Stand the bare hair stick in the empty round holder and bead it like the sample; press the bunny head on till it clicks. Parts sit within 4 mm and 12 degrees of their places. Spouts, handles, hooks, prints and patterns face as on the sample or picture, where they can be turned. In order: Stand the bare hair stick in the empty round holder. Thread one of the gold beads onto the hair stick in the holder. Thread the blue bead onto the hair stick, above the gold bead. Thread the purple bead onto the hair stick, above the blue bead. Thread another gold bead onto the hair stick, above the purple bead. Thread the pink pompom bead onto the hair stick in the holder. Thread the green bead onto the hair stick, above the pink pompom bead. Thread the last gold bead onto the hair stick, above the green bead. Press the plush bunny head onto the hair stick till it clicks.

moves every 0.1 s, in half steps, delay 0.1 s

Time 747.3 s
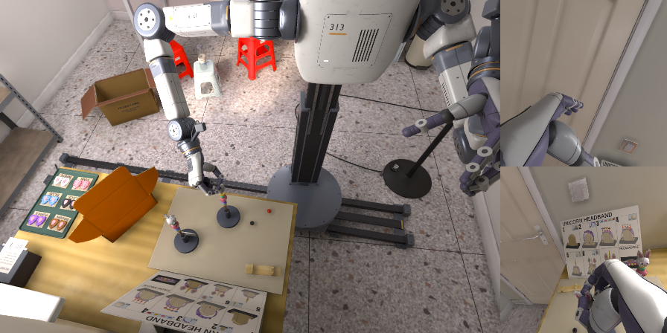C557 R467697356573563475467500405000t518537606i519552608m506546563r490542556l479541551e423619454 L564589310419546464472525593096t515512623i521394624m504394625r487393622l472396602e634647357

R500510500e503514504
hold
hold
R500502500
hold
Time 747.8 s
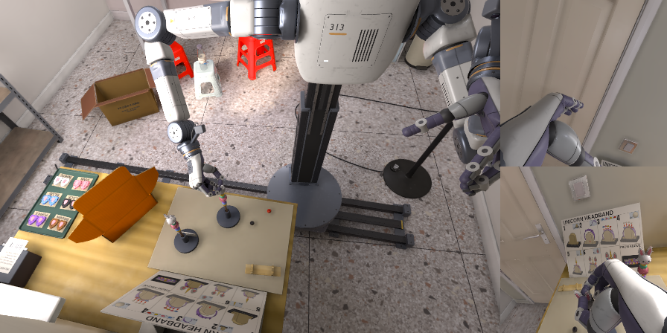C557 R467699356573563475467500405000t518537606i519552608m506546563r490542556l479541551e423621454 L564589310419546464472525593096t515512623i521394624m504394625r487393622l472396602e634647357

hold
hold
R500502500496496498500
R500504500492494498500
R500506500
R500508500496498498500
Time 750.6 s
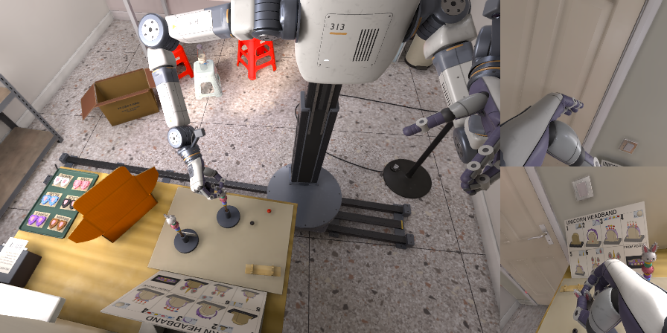C557 R468702355575561475471496404000t520536606i519551607m506546563r490543556l478541551e423626453 L564589310419546464472525593096t515512623i521394624m504394625r487393622l472396602e634647357

R497516505
R496518507
R494520506
R494520506
R494522506
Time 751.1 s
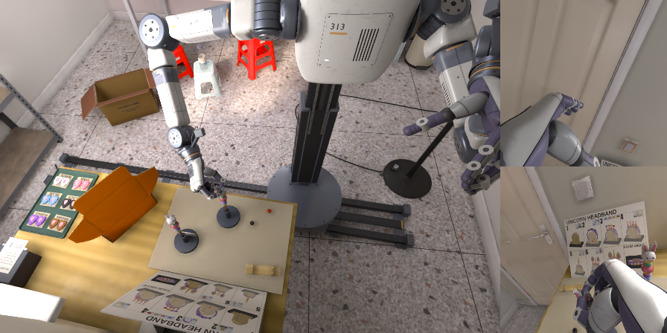C557 R467703356575561474471496404000t520536606i519551606m506546563r490543556l478541551e424626453 L564589310419546463472525593096t515512623i521394624m504394625r487393622l472396602e634647357

hold
hold
R498514504
R499508502
R500500500
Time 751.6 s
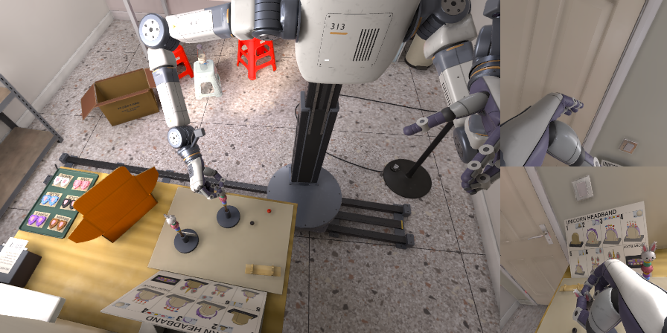C557 R468703356575561475471496404000t520536606i519551606m506546563r490543556l478541551e424626453 L564589310419546464472525593096t515512623i521394624m504394625r487393622l472396602e634647357

R500494500
R502490501
R502490501
R500490500
R500494500
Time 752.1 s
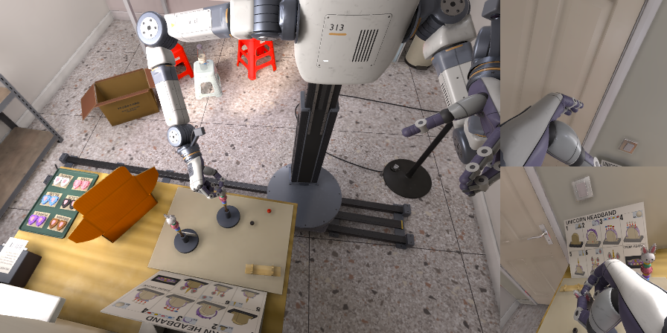C557 R467701356575561475470497405000t519536607i519551607m506546563r490543556l478541551e423624454 L564589310419546464472525593096t515512623i521394624m504394625r487393622l472396602e634647357

hold
hold
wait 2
R500502500503500499500
R501502503t500503498i501497498m500499501
R501504503504500500500m500499502r500500502l500500501
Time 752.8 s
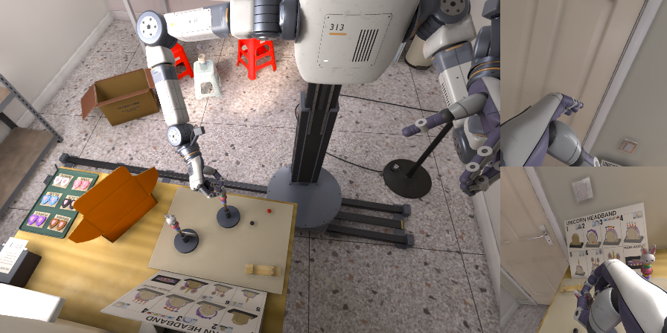C557 R468701356575561475470498404000t519536607i519551607m506545563r490543556l478541551e423623453 L564589310419546464472525593096t515512623i521394624m504394625r487393622l472396602e634647357

R501506503505500498500t499502499m500499503r500499503l500499502
R500506500505500498500i500498499m500499503r500499503l501499503
R500504500504500497500t500501499m500499503r500499503l501499503
R500504500503500499500m500500503
R500502500m500500503r500499502l500500502
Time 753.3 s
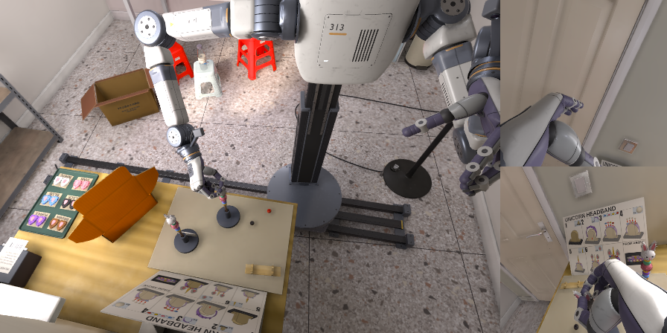C557 R468702356576561478470502404000t518536607i519551608m506543567r490542560l479540554e422622451 L564589310419546464472525593096t515512623i521394624m504394625r487393622l472396602e634647357

hold
Ri500499499m500500502r500500501
Rr500500501l501499501
Rt500501500i500499500
Rt500500501i500499500m500500499r500500499l500500499
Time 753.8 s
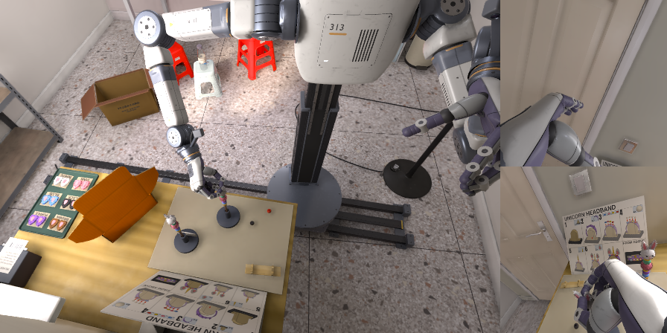C557 R468702356576561478470502405000t518536606i519552607m506544570r490541562l479540556e422622451 L564589310419546464472525593096t515512623i521394624m504394625r487393622l472396602e634647357

Rt500498500i500502500r500500499l500501499
Rt500495500i500504500
Rt499489499i498514499m500500501r500500501l500500501
Rt498484501i497521500m500500502r500500502l500499502
Rt499489501i498517500l501499503
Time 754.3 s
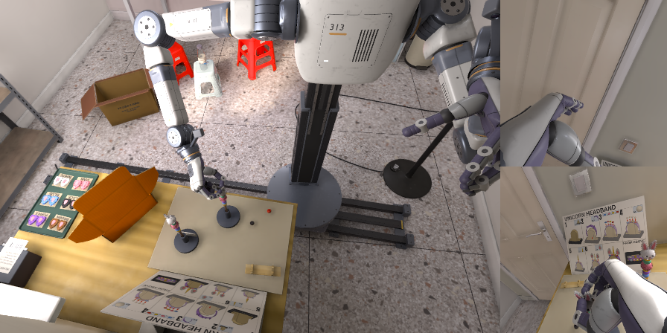C557 R468702356576561478470502404009t518528606i518561607m507544570r490541562l478540556e422622451 L564589310419546464472525593096t515512623i521394624m504394625r487393622l472396602e634647357

Rt499494500i499510500m500500504r500500502
Rr500500502
Rr500500502l500500501
R499492497l500500501
R499480493
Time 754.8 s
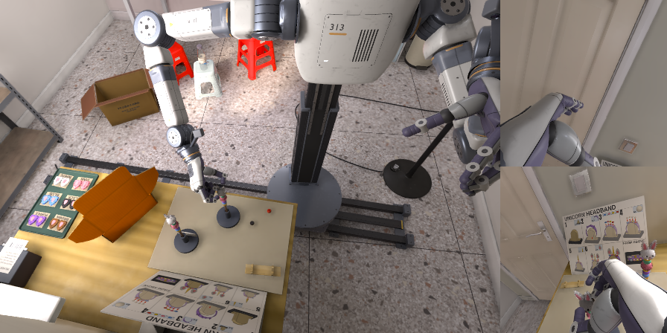C557 R468702356576561478470502404025t517519607i517575607m506543574r490541565l479539559e422621451 L564589310419546464472525593096t515512623i521394624m504394625r487393622l472396602e634647357

R510468481504500502500
R526462464504502505500
R535464457503502506500
R526474464503504506500
R517486477
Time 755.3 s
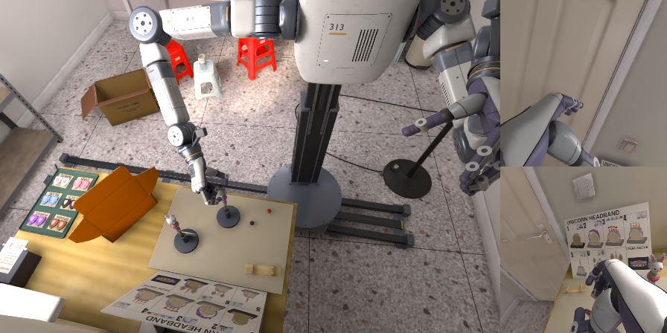C557 R472694349574564478469503405025t517519607i517575607m506543574r490541565l479539559e421616445 L564589310419546464472525593096t515512623i521394624m504394625r487393622l472396602e634647357

R514490483503502504500
R514490483503502504500
R514490483502504505500
R515490481502504505500
R515490481502504505500
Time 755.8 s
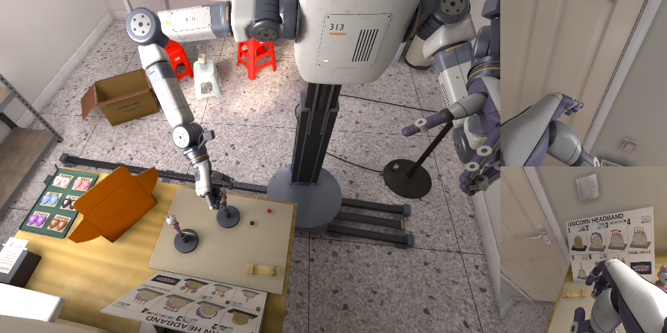C557 R476692345571567478466504406025t517519607i517575607m506543574r490541565l479539559e421617442 L564589310419546464472525593096t515512623i521394624m504394625r487393622l472396602e634647357

R516488479502504505500
R528486470505508512500
R538482455508516518500
R539482453510522524500e515580472
R528486461509526525500
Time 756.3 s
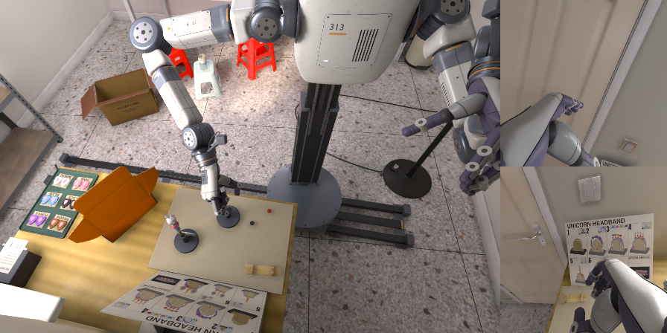C557 R482689337562575475459504409025t517519607i517575607m506543574r490541565l479539559e423628438 L564589310419546464472525593096t515512623i521394624m504394625r487393622l472396602e634647357

R516492475509526525500
R505494487507526520500
R496494500506520515500
R491492509502516508500
R495486509501508503500
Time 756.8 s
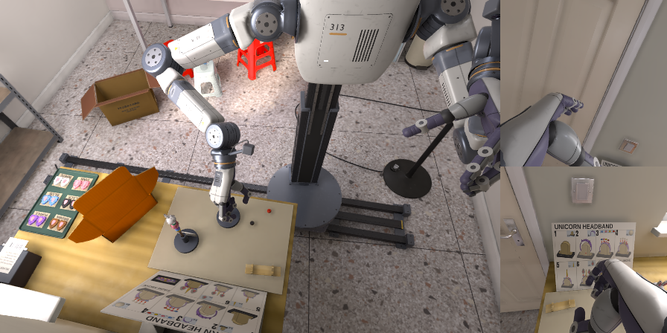C557 R483687333543585470441502419025t517519607i517575607m506543574r490541565l479539559e426639433 L564589310419546464472525593096t515512623i521394624m504394625r487393622l472396602e634647357

R502484505499502497500
R504488502
hold
hold
R498500499
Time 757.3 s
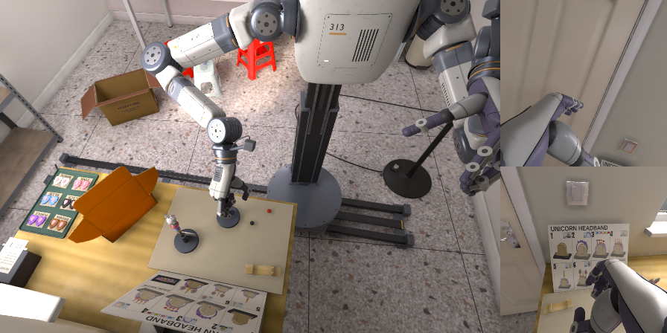C557 R484684334543585469439502420025t517519607i517575607m506543574r490541565l479539559e426637434 L564589310419546464472525593096t515512623i521394624m504394625r487393622l472396602e634647357

hold
hold
hold
hold
hold
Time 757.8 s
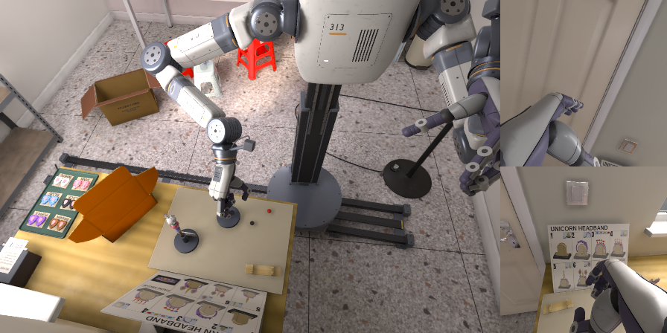C557 R483684334543585469439502420025t517519607i517575607m506543574r490541565l479539559e426637434 L564589310419546464472525593096t515512623i521394624m504394625r487393622l472396602e634647357

hold
hold
hold
hold
hold
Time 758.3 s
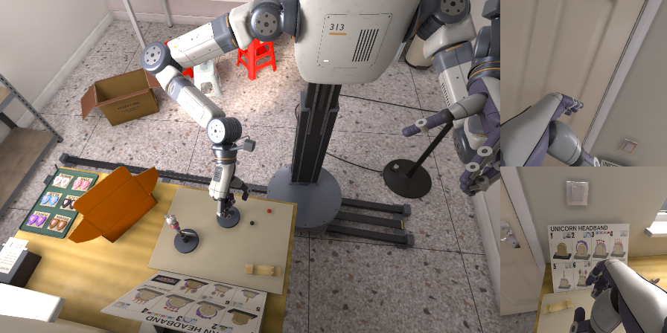C557 R483684333543585469439502420025t517519607i517575607m506543574r490541565l479539559e426637434 L564589310419546464472525593096t515512623i521394624m504394625r487393622l472396602e634647357

done
